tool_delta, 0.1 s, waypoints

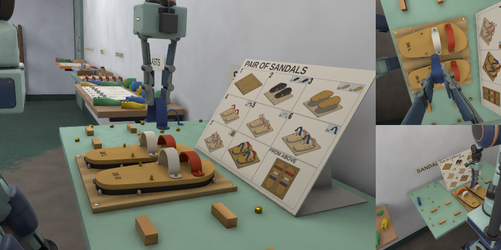R -60 103 691, 0 100 1, 87 0 49, 23. Base. Camera 283, 1 23 97, 100 -5 0

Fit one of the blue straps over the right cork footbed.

R452466537500499504496 B500500500
